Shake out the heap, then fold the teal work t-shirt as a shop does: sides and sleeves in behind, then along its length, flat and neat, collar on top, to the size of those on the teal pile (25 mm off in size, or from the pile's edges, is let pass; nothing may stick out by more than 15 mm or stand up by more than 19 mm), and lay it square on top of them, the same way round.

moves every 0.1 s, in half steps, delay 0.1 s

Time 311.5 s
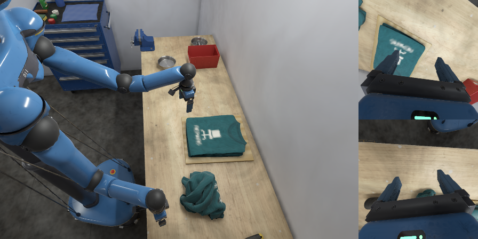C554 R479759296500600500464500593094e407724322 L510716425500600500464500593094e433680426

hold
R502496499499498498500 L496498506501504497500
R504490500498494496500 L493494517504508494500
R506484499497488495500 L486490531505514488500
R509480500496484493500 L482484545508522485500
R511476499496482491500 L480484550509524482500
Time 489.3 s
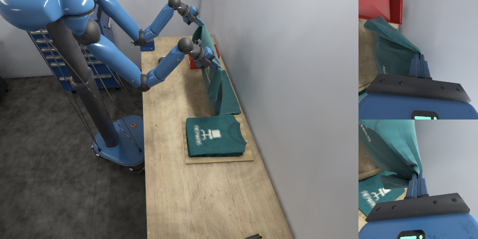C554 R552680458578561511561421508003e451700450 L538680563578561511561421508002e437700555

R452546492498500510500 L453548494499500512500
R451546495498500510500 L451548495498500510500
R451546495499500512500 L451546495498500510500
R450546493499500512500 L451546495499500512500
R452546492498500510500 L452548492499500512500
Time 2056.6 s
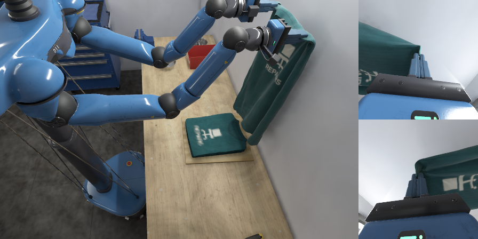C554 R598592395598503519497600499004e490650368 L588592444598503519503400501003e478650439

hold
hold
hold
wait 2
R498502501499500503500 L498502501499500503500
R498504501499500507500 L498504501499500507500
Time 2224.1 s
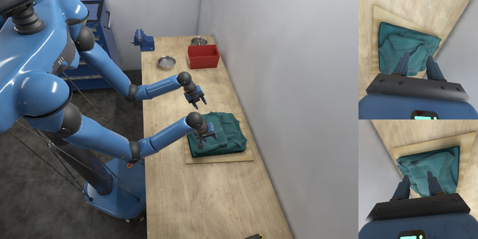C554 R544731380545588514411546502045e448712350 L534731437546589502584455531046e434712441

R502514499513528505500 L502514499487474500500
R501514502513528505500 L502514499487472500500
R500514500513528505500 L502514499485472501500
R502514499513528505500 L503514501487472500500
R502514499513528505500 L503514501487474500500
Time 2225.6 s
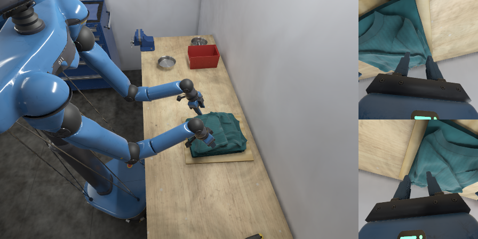C554 R545744380544589512442517580042e446713349 L536744436544590501532483593043e433713441

R500514500513528505500 L502514499487472500500
R502514499513528505500 L502514499487474500500
R502514499513528505500 L502514499487474500500
R500512500513528505500 L503514501487472500497
R500512500513528505500 L502514499485472501500
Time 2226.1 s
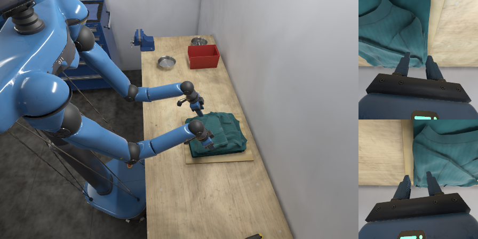C554 R545748380543589512466504594042e446713349 L537748436544590501506496600043e433713441

R500514500513528505500 L502512499487474500500
R500512500511522504500 L502510499488480499500
R500508500507514501500 L500508500491486500500
R500502500504508500500 L500504500496492500500
R500500500
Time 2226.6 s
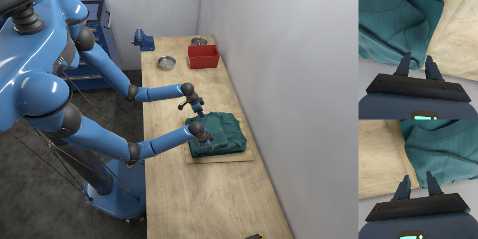C554 R546751380543590512486493599042e446713349 L538751436544590500486507599040e433713441

hold
hold
R503502501499500503500 L501502502
R505506502499498503500 L501504502499500503500
R510512502498498505500 L504508503500498504500
R512514503499498507500 L506510504501498506500
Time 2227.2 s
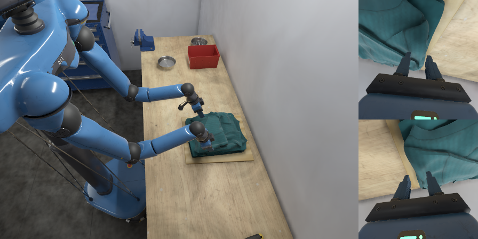C554 R546751380542590512486493599042e447713350 L538751436543590500486507599040e434712441

R512516503499496507500 L504512503499500507500
R508518503498496505500 L501514502498500505500
R506516504 L501514502499500503500
R504518503501500502500 L500514500499500503500
R503518501501500502500 L500514500
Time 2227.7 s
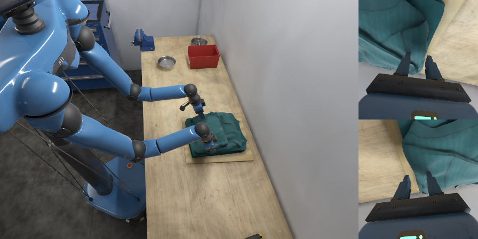C554 R549756381537592512484494598042e452710351 L539755437539592500485507599040e437711442

R503518501 L500516500
R503516501 L500514500
R502512499 L500510500
R500506500 L500504500
hold
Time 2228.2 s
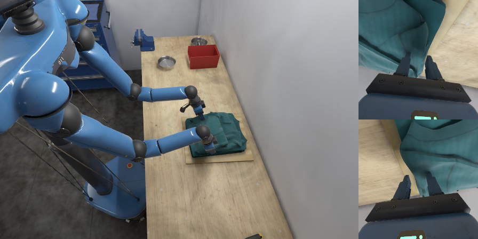C554 R550761381536593512484493598042e453710351 L539759437538592499485507599040e437711442

L498500501
hold
hold
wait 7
R500502500 L500502500
R500504500500500500491 L500504500500500500493
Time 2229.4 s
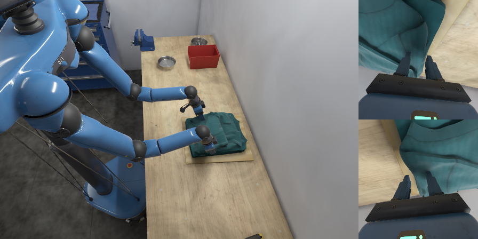C554 R550761381536593512484493598042e452710351 L539759437538592499485507599040e437711442

L500504500
hold
hold
hold
hold
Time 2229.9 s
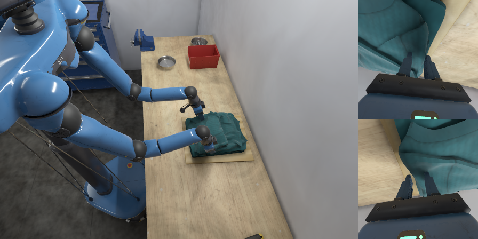C554 R550762381536593512484493598033e452710351 L539760437538592499485507599033e437711442

R500500500500500500492 L500500500502500499493
R499500503 L499500498
R499498503500500500492 L500500496500500500492
R499498503
R500500504500500500492 L501498497500500500491
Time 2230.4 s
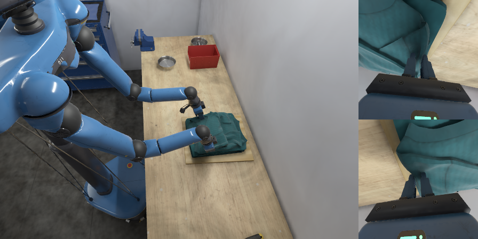C554 R550761382536593513484493598017e452710351 L539760436538592500485507599018e437711441

L500500496
R499500503500500500495 L500500496500500500495
R499500503500500500495 L500500496
R499500503
R499500503 L499500498
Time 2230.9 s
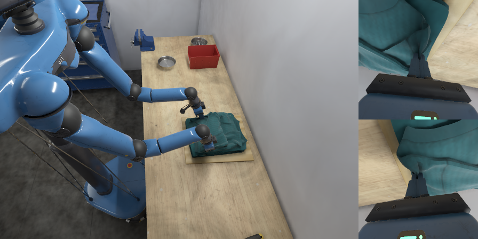C554 R550761383536593513484493598004e453709351 L539760435538592500485507599004e437711441

hold
R500500500500500500490
R500500500
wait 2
R500492500 L500492500
R500482500 L500484500
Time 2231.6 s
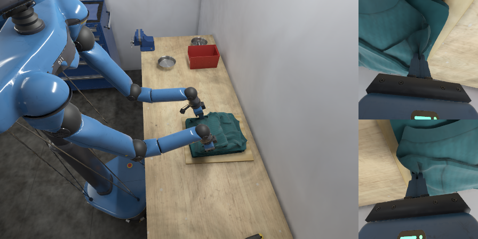C554 R550761383536593513484493598004e453709351 L539760435538592500485507599004e437711441

R497472499 L500478500
R496468500 L497474499
R494466501 L496472500
R494468501 L496474500
R496480500 L497484499
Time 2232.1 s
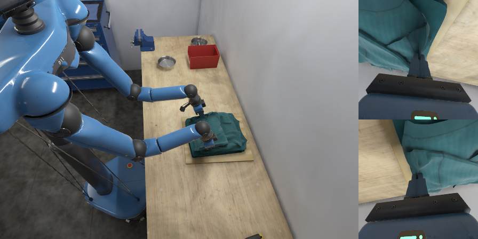C554 R549754383536593513484493598004e452710351 L539754435538592500485507599004e437711441

hold
hold
hold
hold
R497490499 L498490501500498500500
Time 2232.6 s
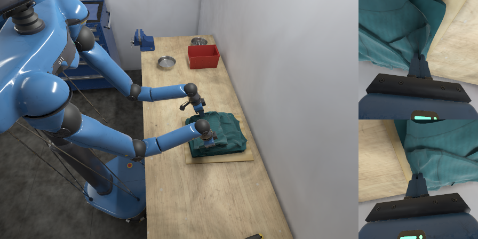C554 R548752383536593512484493598004e452710352 L538752435538592500485507599004e437711441

R497480499 L497480504
R495470498499498498500 L494468505500498500500
R493462499499496498500 L492462506500496500500
R488460499 L489460505
R488460499 L488460503500498500500
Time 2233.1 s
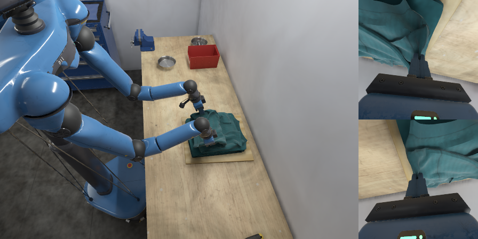C554 R547746383536592513482493598004e452710351 L537746436538592500482507598004e437710441

R488460497499500498500 L487462504
R488460497501500497500 L486462503
R483462497501500497500 L483462502501500497500
R481462498 L481462502
R480464496499500498500 L479464502501500497500
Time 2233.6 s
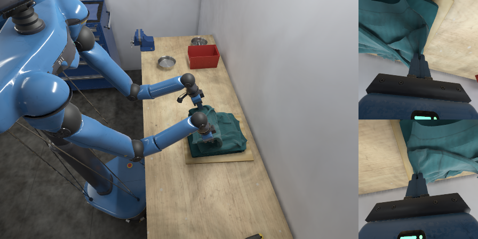C554 R544735382538592513482493598004e451710351 L534735437539592501482507598004e437711441

R479464497501500497500 L479464502501498497500
R477464498501500497500 L478464500501498497500
R476464496 L475464499501500497500
R476464496501500497500 L473464500
R473466495 L472464498501500497500
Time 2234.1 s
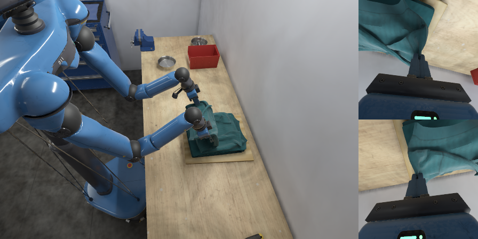C554 R538725381540591513482494598004e449712351 L528725437542591501481507598004e434712441

R469472495501500497500 L470470499
R467478496 L468478498501500497500
R467486496499500498500 L465486497501500497500
R464494495500500496500 L462496496501500497500
R461500492 L462500494501500497500
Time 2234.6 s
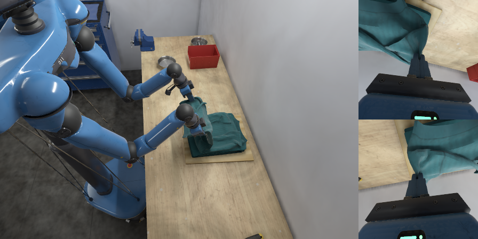C554 R530718380542590514482493598004e445714350 L519718436544590502482507598004e430714441

R458502492501500497500 L459500493501498497500
R459504493501500497500 L459502493501498497500
R461504492 L459504493501500497500
R462508494499500498500 L461508492
R462514494 L463514493
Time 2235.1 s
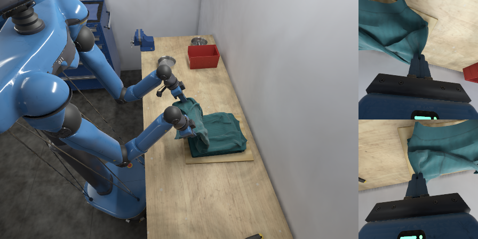C554 R518719378545588515482493598004e435718347 L508719435547588503481507598004e420718441

R464522495 L464522495
R468528493 L467528496
R473530495 L473530495
R478530495 L478532495
R485528496 L485528496
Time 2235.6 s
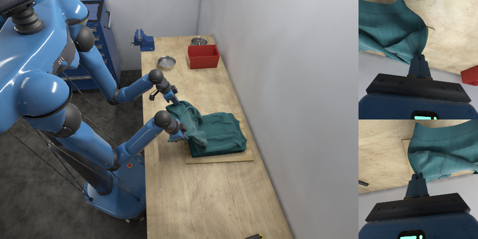C554 R509725377545588514482494598004e423721344 L499725433547588503482507598004e408721442

R492522497 L492520497
R497512499 L496512500
hold
hold
hold
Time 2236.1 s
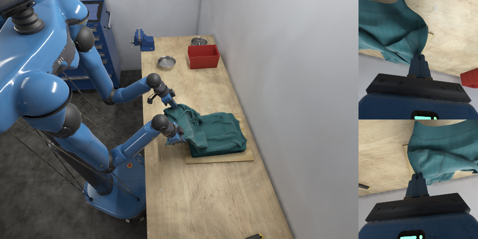C554 R507730376545588514482494598004e418722342 L497730432547588503482507598004e403722442

hold
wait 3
R509500500 L510500502
R519500502 L519500502
R529500504 L527500505499500498500
R536500505 L534500506
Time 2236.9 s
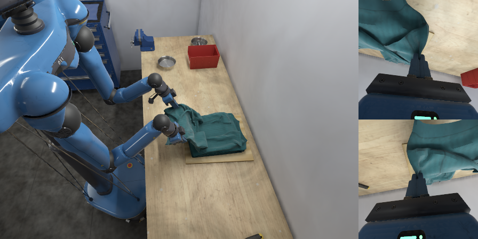C554 R509730376545588514482494598004e420721342 L499730433547588503481507598004e405721442

R538500504 L537502507
R536502505 L537502507
R534506506501500502500 L537504507
R534508506 L534508506501500502500
R533512504501500502500 L534512506
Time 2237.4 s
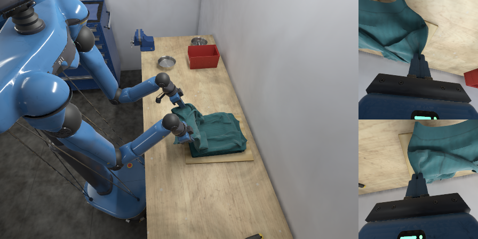C554 R519731378545588514482493598004e428720345 L509731434547588502482507598004e413720442

R533514504499500503500 L534516506499500503500
R534516506 L534516506
R534518506 L532518507
R531520505501500502500 L531518505501500502500
R530520503499500503500 L529518504
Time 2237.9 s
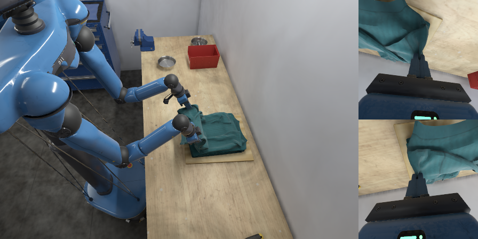C554 R529735379543589514482493598004e435718347 L518735436545589502482507598004e420718442

R529520504 L529520504499500503500
R529520504501500502500 L529522504
R529522504501500502500 L529522506
R529524504499500503500 L527526505501500502500
R524526504 L527526505499500503500
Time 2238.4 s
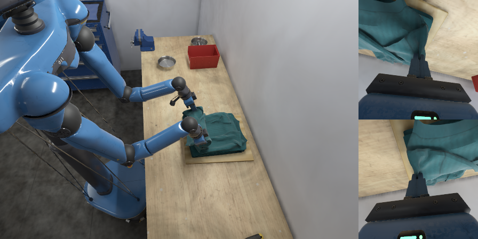C554 R537741381541590514482493598004e442715348 L526741437543590502481507598004e426716442

R524526504 L524526504499500503500
R521528503499500503500 L521528503
R521528501 L520528504499500503500
R519530502499500503500 L518530505500500504500
R517532503500500504500 L517530503500500504500
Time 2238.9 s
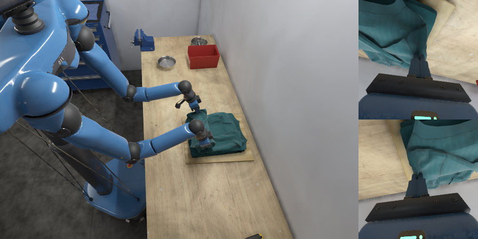C554 R544749382538591513482493598004e447713350 L533749438541591501481507598004e431714442

R512526503 L512526501
R507518501499500503500 L507520501
R503508501 L503510501500500500500
R500502500 L500502500
hold
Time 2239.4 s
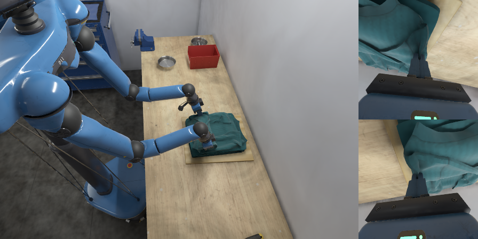C554 R547756382535593513482493598004e450711351 L536756439539592501481507598004e434712442

hold
R501506497500498500500 L499506503499502503500
R503510496500498500510 L497512504499502503510
R501508497500498500505 L498510505501500502505
R501502497499500498512 L500506504501500502512
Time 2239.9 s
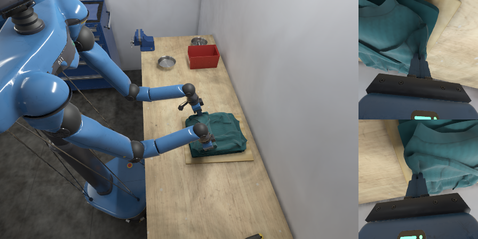C554 R547757382535593513482493598004e450711350 L536757439538593500482508598004e434712442

R500500496 L499502503
R500500496500500500508 L499500503500500500514
L499500503
R501500497500500500507 L500498504500500500511
R500498496 L498498505
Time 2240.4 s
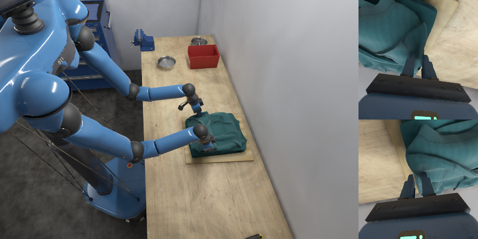C554 R547757381536592513481493598022e450711350 L536757440537593500482507598022e435712443

R500498496500500500503 L500498504500500500504
R500496496 L499496503
R500492496 L499492503
hold
L499498503
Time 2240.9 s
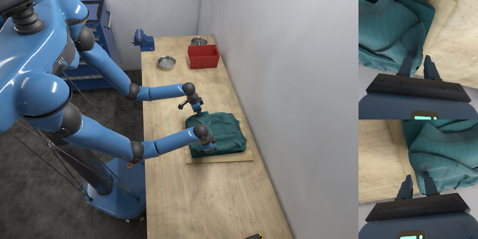C554 R547756380536592513481493598032e450711350 L536756441537593500482507598032e434712443

hold
hold
R500488500 L498490501501500497500
R499474498502500499503 L498476501
R497464499501500497500 L497464499501500497500
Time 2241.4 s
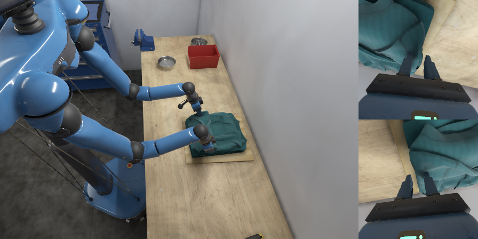C554 R547755380536592513481493598032e450711350 L535755442538593500482507598033e434712443

R496462497499498498504 L497460499501502497503
R497468499496490497500 L496468500505510497500
R497476499493480495500 L496478500510520497505
R495484498488472495500 L497484499513528498500
R496486497487470495503 L496486500513530500500
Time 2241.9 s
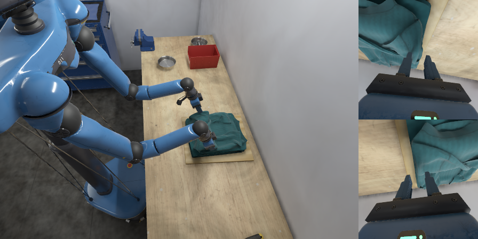C554 R546747379538592514474496596036e450711349 L535747442540592501490503599038e433713443

R496486497488470495500 L496484500513530500500
R496486497489470496500 L496486500513530498504
R496488497489472496500 L496486500513530498500
R496486497488472495504 L495488498513530500500
R495488498488470495500 L495490498513530500500
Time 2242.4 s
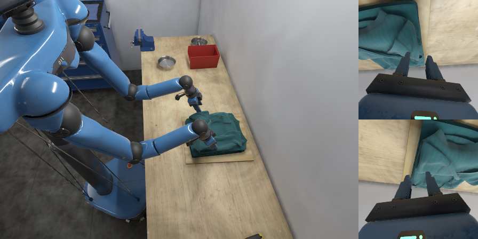C554 R545743378538591514445510583043e449712349 L533743441541591501522489597042e433713443

R495488498488470495500 L496488500513530500503
R496490495488470495500 L496490500513530500500
R496490495487470495504 L496490500513530498500
R494492496487472495500 L496492500511530499500
R495492498488472495500 L496492500512530501504
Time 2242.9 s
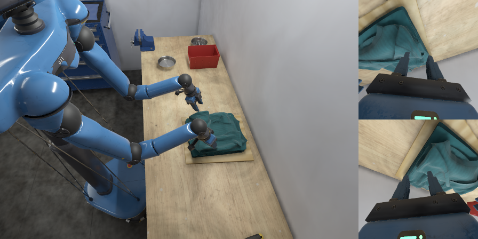C554 R544740377538591515426520565047e449712349 L532740441542591500546479586045e432713443

R494492496488470495500 L496492500513530500500
R496492495488470495503 L496492497513530498500
R496494495488472495500 L495494498513530498500
R496494495488472495500 L496494500513530500504
R496494495489470496500 L496494500513530500500
